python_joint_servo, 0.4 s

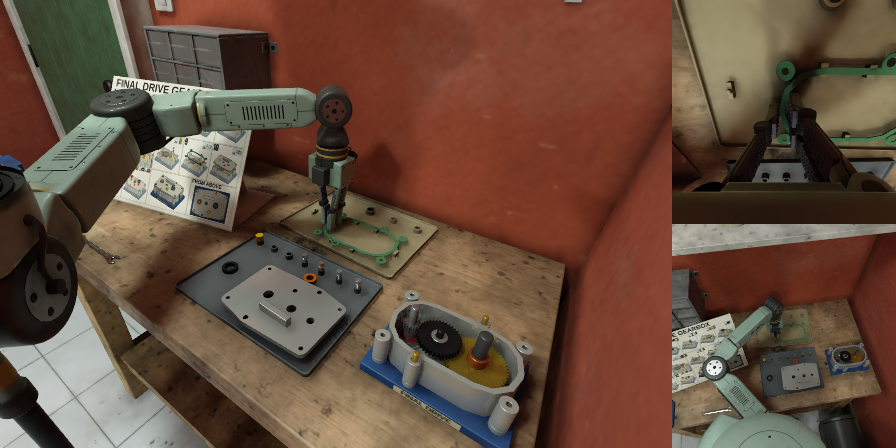R joints -72 100 86 95 80 93 -51, 712 212 27, 0 -1 -100, 46 -89 1, 11. Torso joints 615. Base. Camera 410 -372 432, 40 74 -54, 89 -46 4
arm.servo_j([-1.255, 1.741, 1.499, 1.658, 1.388, 1.625, -0.887])
arm.gripper.move(0.011)
torso.move(0.615)
base.move(0.000, 0.000, 0.000)

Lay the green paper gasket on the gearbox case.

arm.servo_j([-1.240, 1.781, 1.453, 1.656, 1.352, 1.663, -0.817])
arm.gripper.move(0.000)
